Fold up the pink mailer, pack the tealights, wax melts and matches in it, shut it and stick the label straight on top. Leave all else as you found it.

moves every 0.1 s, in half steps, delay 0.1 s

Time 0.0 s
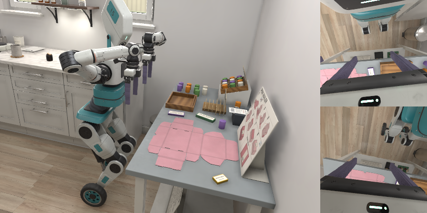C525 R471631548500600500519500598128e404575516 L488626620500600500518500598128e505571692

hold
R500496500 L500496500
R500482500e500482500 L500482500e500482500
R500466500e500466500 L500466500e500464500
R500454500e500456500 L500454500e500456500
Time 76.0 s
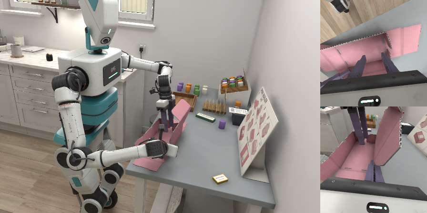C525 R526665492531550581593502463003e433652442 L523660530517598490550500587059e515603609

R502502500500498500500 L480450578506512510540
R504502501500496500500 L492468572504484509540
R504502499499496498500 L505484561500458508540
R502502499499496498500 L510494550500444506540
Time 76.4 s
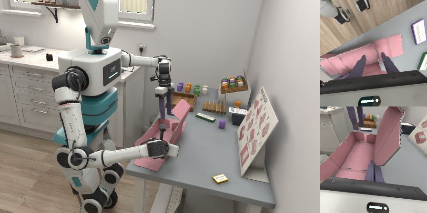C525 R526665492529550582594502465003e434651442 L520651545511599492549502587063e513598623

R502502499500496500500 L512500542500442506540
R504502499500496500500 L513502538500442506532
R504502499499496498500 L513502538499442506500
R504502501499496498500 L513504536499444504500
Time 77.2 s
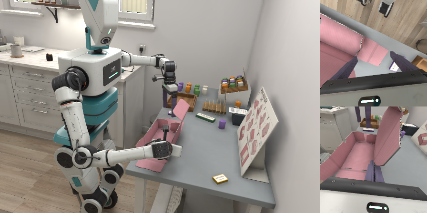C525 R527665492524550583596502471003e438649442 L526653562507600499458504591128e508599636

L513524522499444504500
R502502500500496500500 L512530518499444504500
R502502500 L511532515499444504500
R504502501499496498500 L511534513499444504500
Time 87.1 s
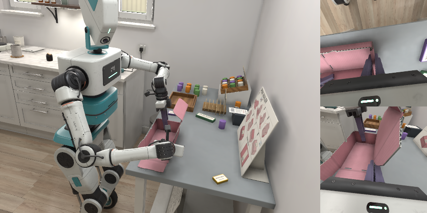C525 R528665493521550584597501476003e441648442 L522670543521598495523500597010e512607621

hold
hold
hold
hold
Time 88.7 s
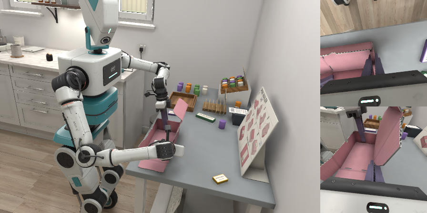C525 R528665493520550584597502476003e441648442 L522670543521598495523500597009e512608621

hold
hold
R500500500
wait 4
R500500500500500500540
R500500500500500500540
R500500500500500500540
R500500500500500500540
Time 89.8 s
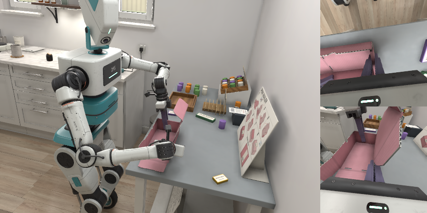C525 R528665493520550584597502476003e442648442 L522670543521598495523500597009e512607621

R500500500500500500533
hold
hold
hold
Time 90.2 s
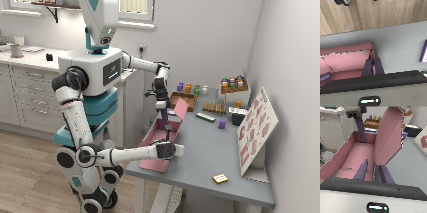C525 R528665493520550584597502476043e442648442 L522670543521598495523500597009e512607621

hold
hold
R495496478498500500500
R487488439494500499500
R479480412492498500500
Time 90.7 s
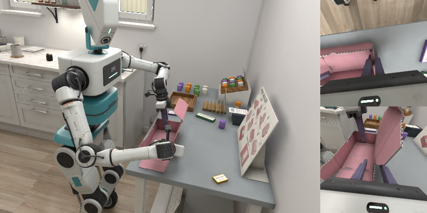C525 R528665491520550584597502476050e441647441 L522670543521598495523500597009e512607621

R476474409492498500500
R463476427489506501500
R440486454486516505500e426502467
R420496482484524506540e395512475
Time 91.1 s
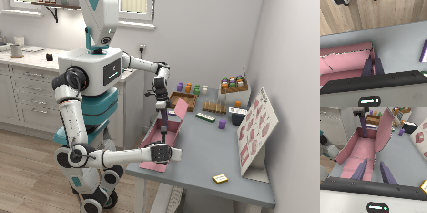C525 R522660473521556580597500474050e436642432 L522670543521598495523500597009e512607621

R413502501485528509540e379508480
R411504510485530509540e378500485
R408506512485530509540e380494494
R430504509488524505540
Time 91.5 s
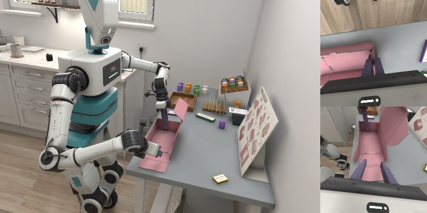C525 R503660471534567566589500454065e411643427 L522670543521598495523500597009e512608621

R468502504495510503540
R496500501500500502523
R502500500
hold
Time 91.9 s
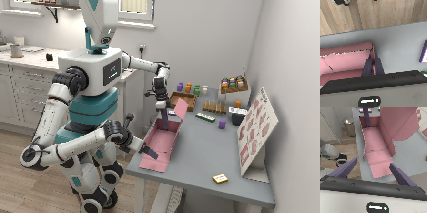C525 R494660472539571559583500445128e399642427 L522670543521598495523500597009e512608621

hold
hold
R506522524
R515542545
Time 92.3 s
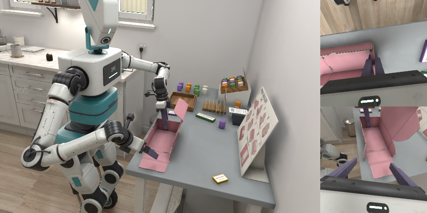C525 R494661473539571559584500445128e399642427 L522670543521598495523500597009e512607621

R528542542
R541534525
R553520501
R562508483500498500500
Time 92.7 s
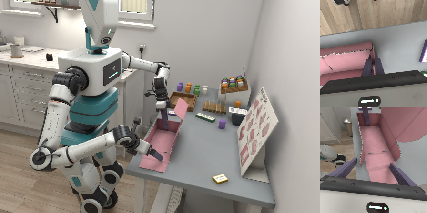C525 R503669480538571559584500445128e407647431 L522670543521598495523500597009e512607621

R553502485500484500500
R538500497500470498464e576496503
R520500511500458498500e575494507
R503500519500456500500e568490507
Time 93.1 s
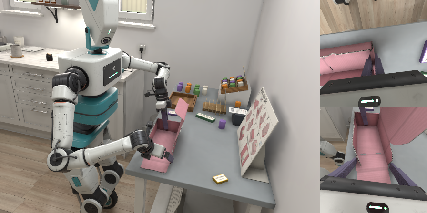C525 R512670479528570565592500460128e419646431 L522670543521598495522500598009e512608621

R491500520498472500500
R485500519498490500460
R488500514500498500490
R497500505500500500494
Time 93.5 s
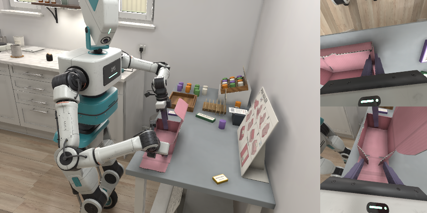C525 R510670483516571569597500477074e428645432 L522670543521598496523500597009e512607621

hold
hold
hold
hold
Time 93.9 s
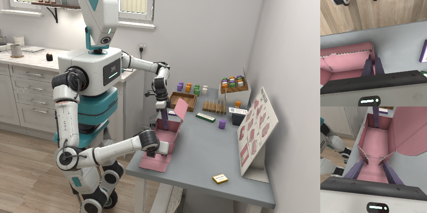C525 R510670483516571569597500478069e428645432 L522670543521598496522500597009e512607621

hold
R501500502500502500480
R504500516
R507500529502500500493
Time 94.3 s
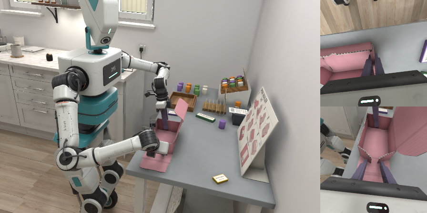C525 R510670484517571568597500477049e428645432 L522670543521598496522500597009e512607621

R509500539504500499500
R510502540509500498514
R510502542514500495500
R510502542516500496536
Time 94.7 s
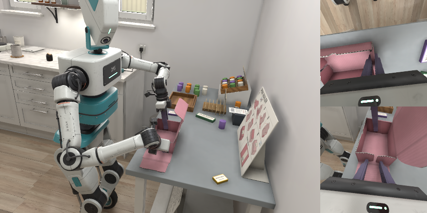C525 R512670492517568572597500477043e429647435 L522670543521598496522500597009e512607621

R510500542517500496500
R510500535517500496500
R507500529517500496500
R507500522514500495514
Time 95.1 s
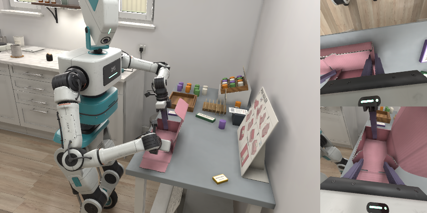C525 R514670500519557580597500477078e429651439 L522670543521598496523499597009e512607621

R503500513507500498500
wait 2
R499500504500500500490
R500500502500500500490
R500498502498500501490
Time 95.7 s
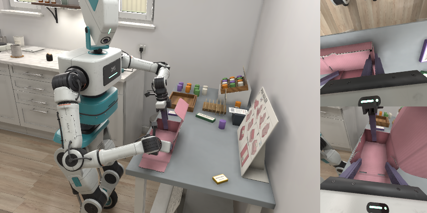C525 R514670502520553582597500477092e428653441 L522670543521598496523499597009e512607621

R499488498489500501500
R498474491483500504490e519486488
R496448484473500508490e540470479
R494426474465500510490e559452470
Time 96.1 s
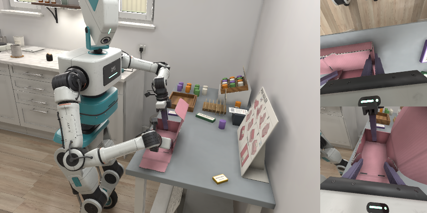C525 R514666501518562577597500477074e433649438 L522670543520598495523500597009e512608621

R490434450456500510460e560434458
R483456428451500512540e546416442
R479484414451500512540e528406437
R478506410451498512540e512414445
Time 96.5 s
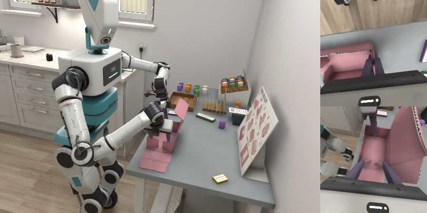C525 R512654491514582555597500477071e442637430 L522670543521598495523500597009e512608621

R479532414451500512540e505426458
R480554423451500512540e504438468
R481564427453500513527e507454481
R486562434458500512500e511466490 L500500500
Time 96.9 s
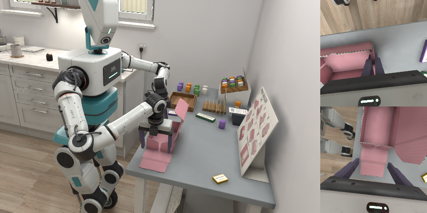C525 R507660472505598521597500477111e444620420 L522670543521598495523500597009e512608621

R491538461473500508500e509480496
R497512487489500501500
hold
hold
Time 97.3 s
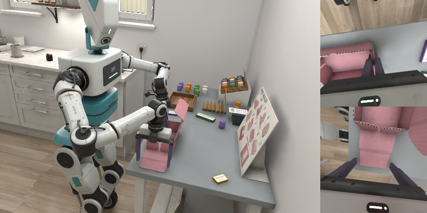C525 R505669463500600500597500477128e446615419 L522670543520598495523500597009e512608621

hold
hold
R500512500
R502526500
R502530500500498500500
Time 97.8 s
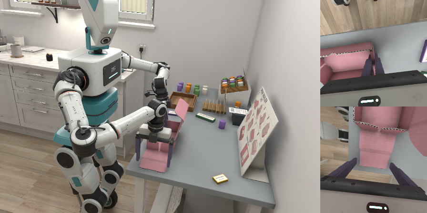C525 R505670463500600500597500477128e445616419 L522670543520598495523500597009e512608621

R501528502
R500518500
hold
R500508500500500500488
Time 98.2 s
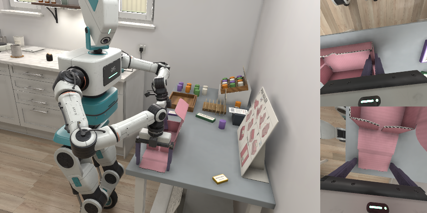C525 R505674463500600500597500478128e445617420 L522670543520598495523500597009e512608621

hold
hold
hold
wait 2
R501492502
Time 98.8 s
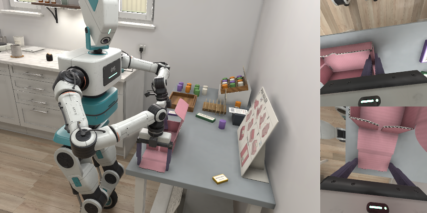C525 R505674463500600500597500478119e445617420 L522670543520598495523500597009e512608621

R502466507500500500495
R505440514e518472501
R504434524e523456498
R507438531e529446499
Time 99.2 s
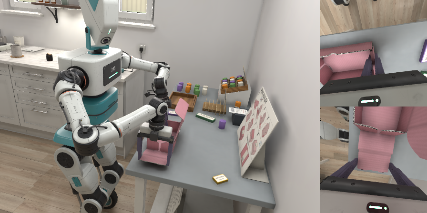C525 R506664465500600499597500477119e449612420 L522670543521598496523500597009e512607621

R509442539e532444504
R510446544e534452511
R510452550e537458518
R509466539e529464516
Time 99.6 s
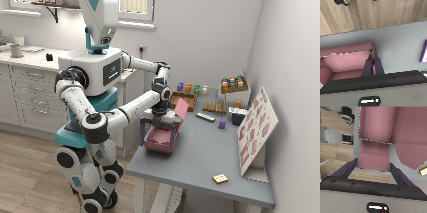C525 R507654473499600499597500477120e455603421 L522670543521598495523500597009e512607621

R505484520e511480505
hold
hold
hold
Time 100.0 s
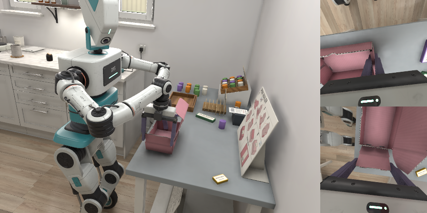C525 R508651477499600500597500477119e459599423 L522670543521598495523501597009e512608621

R500500500500498500510
hold
hold
hold
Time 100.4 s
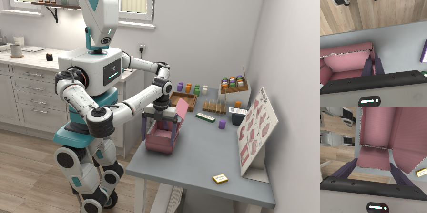C525 R509651477499600500597501477119e459599423 L522670543520598495523500597009e512608621

hold
hold
R499498489499486496500
R495494472497464487500
